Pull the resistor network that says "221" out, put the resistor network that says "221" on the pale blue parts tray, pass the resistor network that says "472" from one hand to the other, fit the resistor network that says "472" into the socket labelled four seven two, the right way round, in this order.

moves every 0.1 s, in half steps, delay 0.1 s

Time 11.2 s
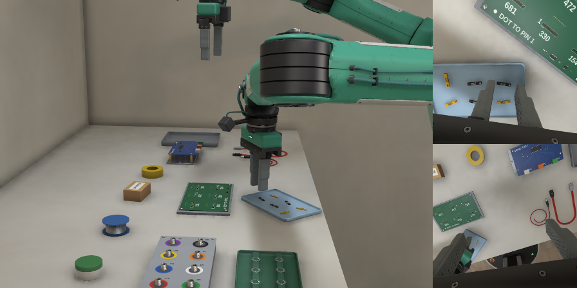C515 R497537589500600500523500597110e574495643 L525604535499600499463501593028e531526446

hold
L502512498
L500524498
L500528500
L502522500
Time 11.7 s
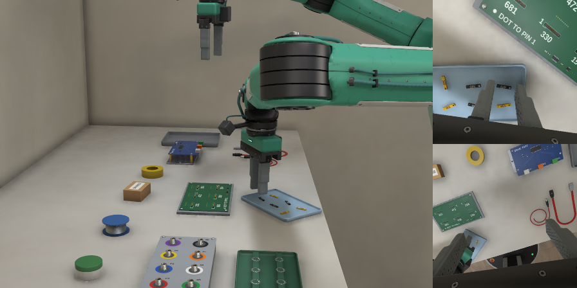C515 R497537589500600500523500597110e574495643 L525608535499600499463501593028e531529446

L502516500
L502510500
hold
hold
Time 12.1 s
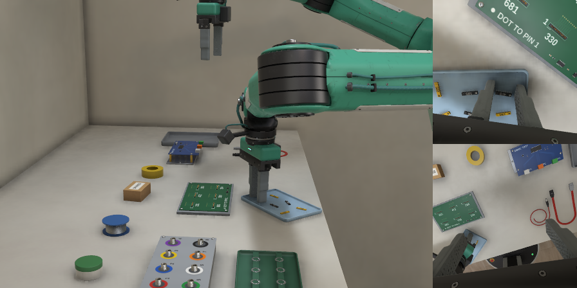C515 R497537589500600500523500597110e573495643 L525611535499600499463501593028e531530446

hold
L502498500500500500492
hold
hold
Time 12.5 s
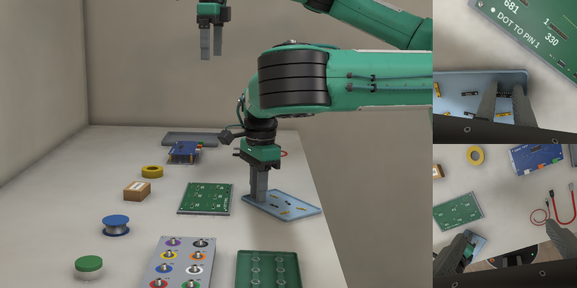C515 R497537589500600500523500597110e574495643 L525611535499600499463501593022e531530446

hold
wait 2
R513508487490510502460 L502486500
R525520471478520503460 L502472500
R538530458466528504460 L502456502e502474498
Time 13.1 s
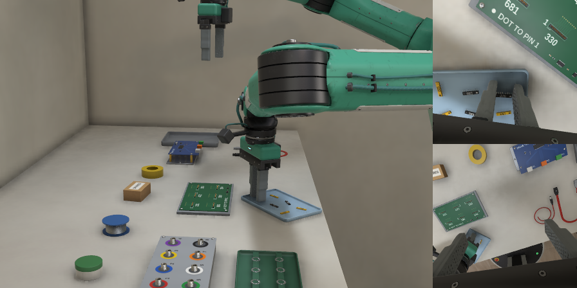C515 R500540585498599490532510594074e575496647 L525607535500600499463501593022e531529445

R544534450460532504460 L500444504502500498500
R545536446458536506463 L485436517513498479500
R547538442456536506500 L469436529524498461500
R545538442456536504500 L460444536530500453500
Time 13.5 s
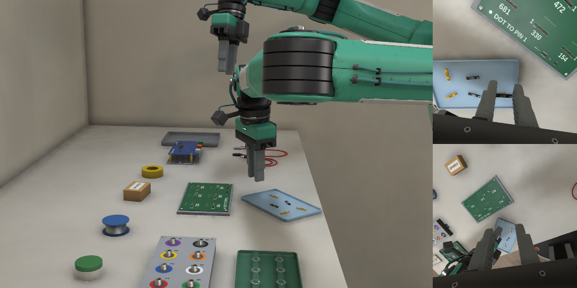C515 R509547574489593465551535578029e580505660 L522595538514599508462498592022e532527444

R543538444456538504500e531542553 L458454538532500450500
R543540442456538506500e528538545 L458458538532498450500
R541542442456536506500e524536537 L460460538532498452500
R533550440456536506500e513538525 L466464534528500457500
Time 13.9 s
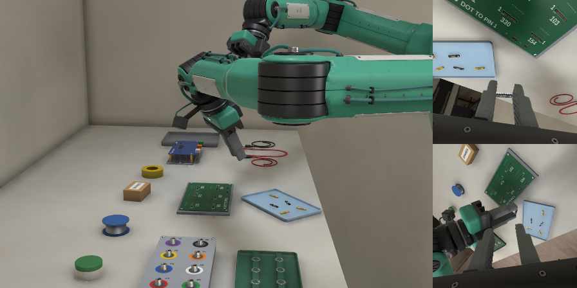C515 R517556562473578443567558546029e587512670 L512586546548583529459491591022e530535448

R521556445460532506500 L471470527524500463500
R500558456474520503500 L479478521517498473500
R477552473 L487486513511498483500
R471538485 L494492506506500492500
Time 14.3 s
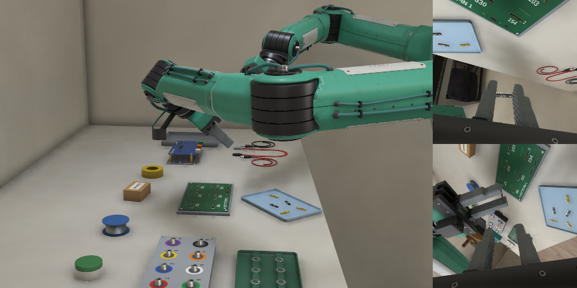C515 R516569553461565435571566523029e584519670 L507581551564565540456488589022e528541455

R480526491
R492512496
hold
hold
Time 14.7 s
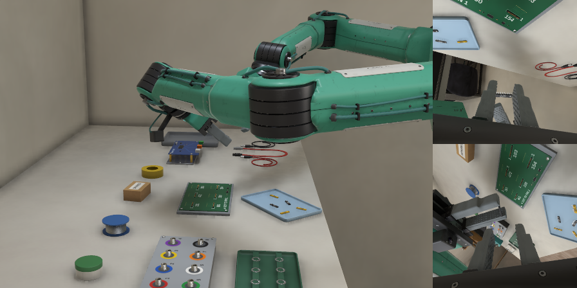C515 R514572552461565435571566524029e582522668 L507581551565565540456489589022e528541455

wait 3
R504496500
L502498498
hold
hold
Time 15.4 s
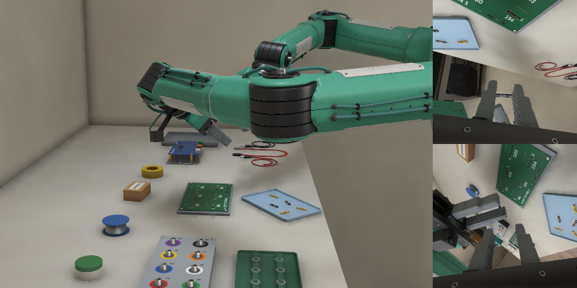C515 R514571552461565435571566524029e583522668 L507581551565565540456489589022e528541455

hold
R496506494498498500480
R487516489498496498500 L504498500
R483518487500494498500
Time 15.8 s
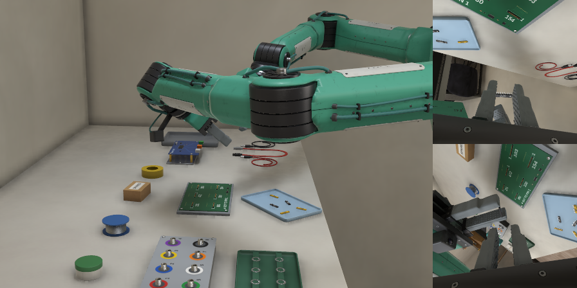C515 R513573551463565433571566524009e581524667 L507581551565565540456489589022e528541455

R485516489
R488514493500498500500
R492512494
R494506498e494502492
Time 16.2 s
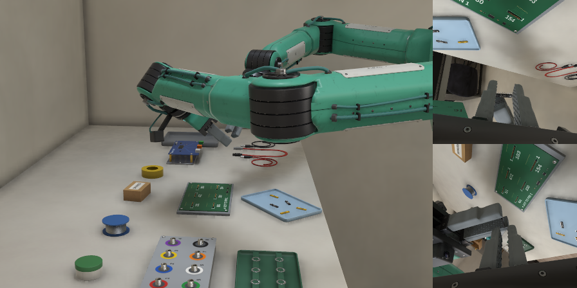C515 R509577549465565433571565526009e579527664 L507581551565565540456489589022e528541455

R498504498
hold
hold
hold
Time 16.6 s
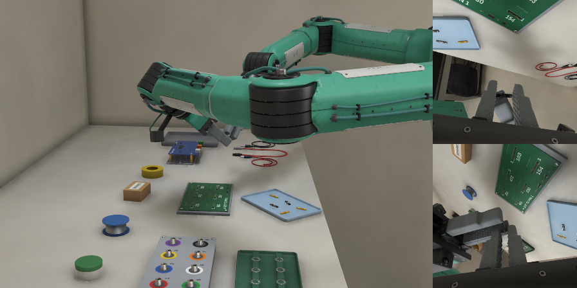C515 R509577549464565433571565526009e578526664 L507581551565565540456489589022e528542455

hold
R504498502
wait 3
R502498498500500500491
hold
hold
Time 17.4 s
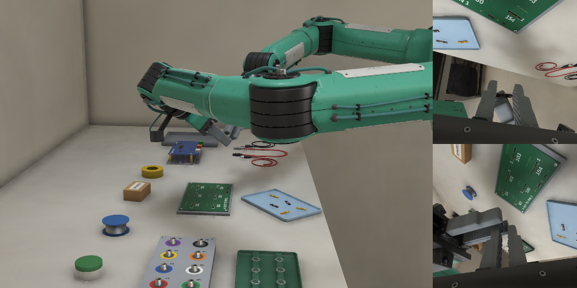C515 R509577549465565433571565526001e578526664 L507581551565565540456489589022e528542455

hold
R504498500
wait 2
L502498500500500500523
hold
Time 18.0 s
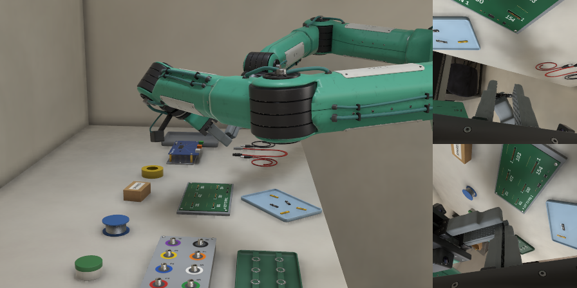C515 R509577549464565433571565526001e578526664 L507581551565565540456488589036e528542455

hold
L502498500
L500498500
R508490504 L488494495
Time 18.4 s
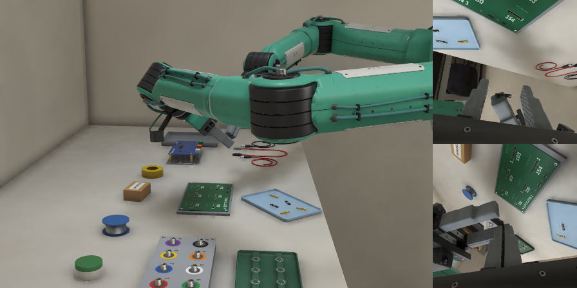C515 R509577549465565433571565526001e578526664 L506581551565565540456489589045e528542455

R512484503 L473488489e495494518
R510486500502504492500 L465476482e497484514
R500498494503510482500 L467468478e497480512
R477520483505518470500 L469468469
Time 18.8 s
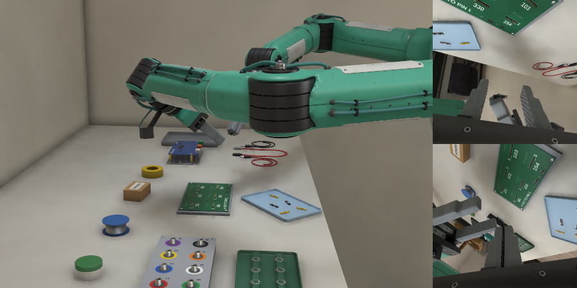C515 R510576548467569435578558523001e578524663 L499576547565565540456489589045e528539457

R459540472506524458500 L470472457
R448552464506526450500 L469478435
R446554465506528450500 L468480417e507492474
R446556466506528452500 L468482407e507486472
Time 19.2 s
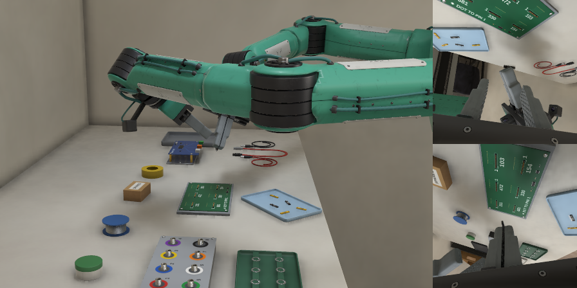C515 R499586542481580443595529509001e567527647 L492572535565565540456489589045e529537453

R448558468508526454500 L470482407e505490478
R461558476506522464500 L470484409e507494480
R473554483503516476500 L470484411e503490486
R488544493501508488500 L474486421
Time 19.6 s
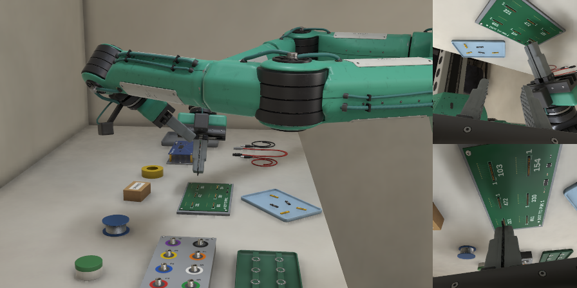C515 R490600536497585448600500493001e559535630 L484569512565565540456488589045e531534446

R498530500 L481488435
R502516504 L488492453
L493492470
L497494486
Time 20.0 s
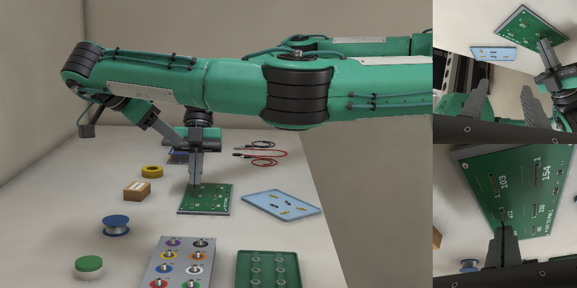C515 R490603536497585448600499493001e559537628 L481567503565565540456489589045e531533444

hold
hold
R502498500
L502498502
hold
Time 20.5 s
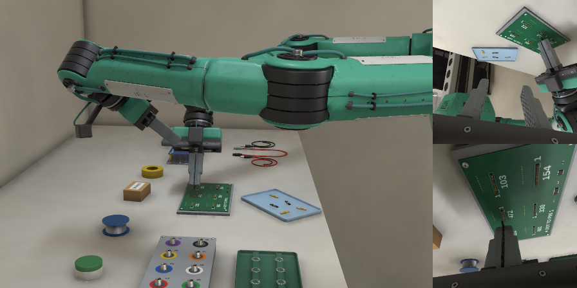C515 R490603536497585448600500493001e559537628 L480567503565565540456489589045e531533444

R504502500
R504508500 L504498502
R504512500500498502500
R504512500
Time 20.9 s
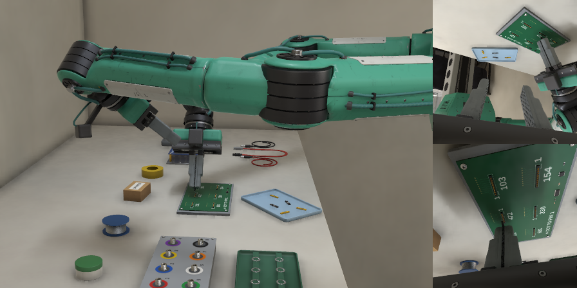C515 R490605536497585448600500494001e559539628 L480567503565565540456489589045e531533444

R504508498502498500500
R502506500
R502504502
hold
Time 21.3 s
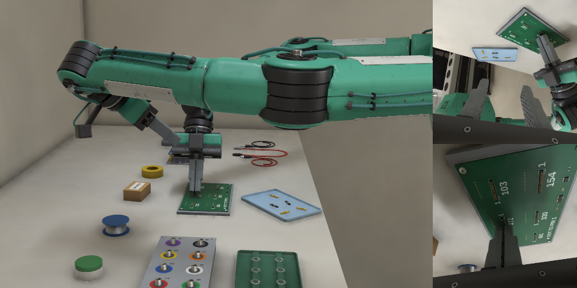C515 R490607535497586449600500494001e559539627 L480567503565565540456489589045e531533444

R502502502
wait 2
R502508500
R502512500
R504518500
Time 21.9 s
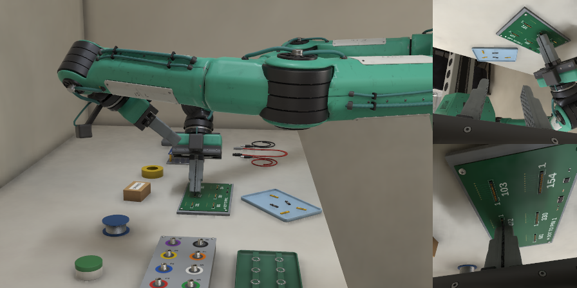C515 R490607535497586448600500494001e559540627 L480567503565565540456489589045e531533445

R504520500
R504522500
hold
R504514500
R504506500
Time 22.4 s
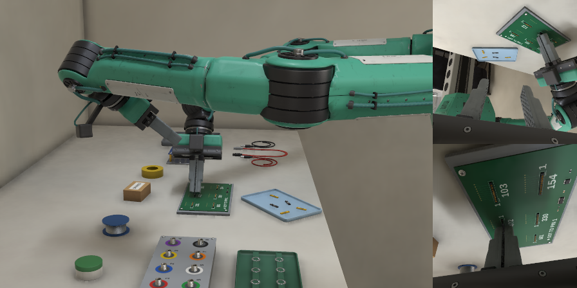C515 R490607536497585448600500494001e559540627 L480567503565565540456489589045e531533445

R504502500
R504500500
R504498500
hold
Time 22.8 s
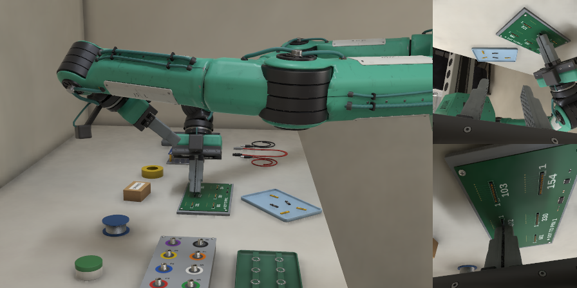C515 R490607536497586449600500494001e559540627 L480567503565565540456489589045e531533445

hold
hold
R504496500
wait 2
R504496500500500500529
hold
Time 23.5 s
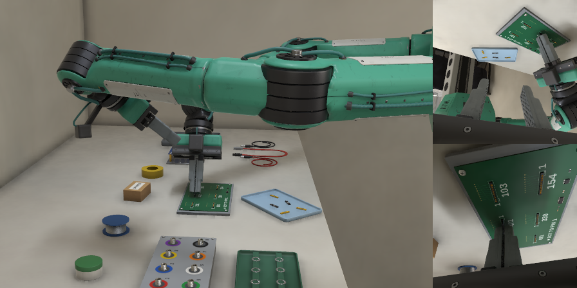C515 R490607536497586449600500494004e559540627 L480567503565565540456489589045e531533444

hold
hold
R500490502
R502476502
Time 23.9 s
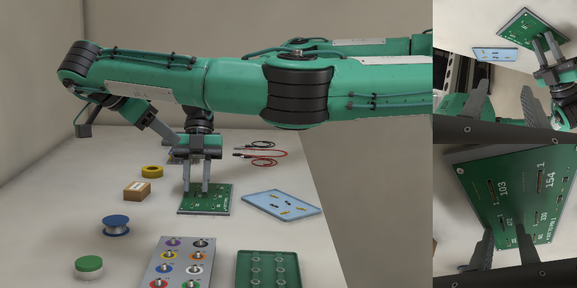C515 R490607535497586449600500494030e559539627 L480567503565565540456489589045e531533444

R502454502
R502434502
R502424500
R502422500
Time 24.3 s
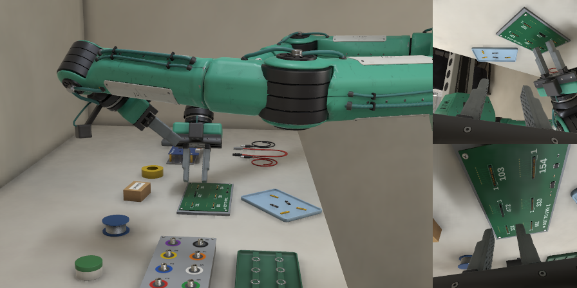C515 R490596536497586449600500494030e559533628 L480567503565565540456489589045e531533444

R504438500e500468496
R504458502e500478496
R502476502e500494496
Re500502496
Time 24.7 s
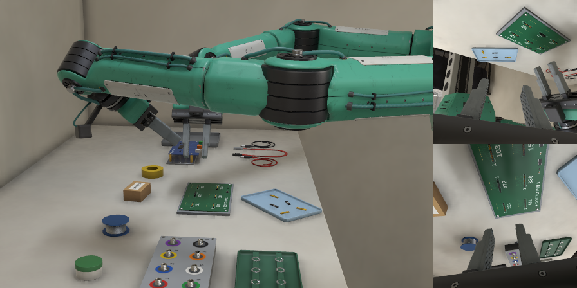C515 R490585535497586449600500494030e559527628 L480567503565565540456489589045e531533444

hold
hold
hold
hold
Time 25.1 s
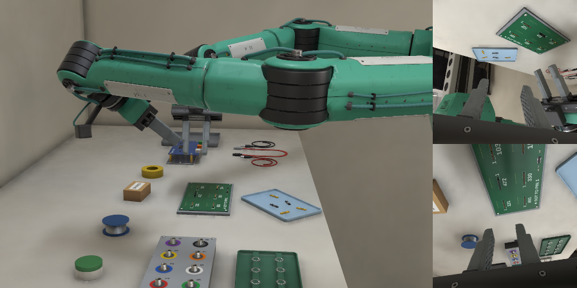C515 R490585535497586449600500494030e559527628 L480567503565565540456489589045e531533444

hold
R504498502
hold
hold
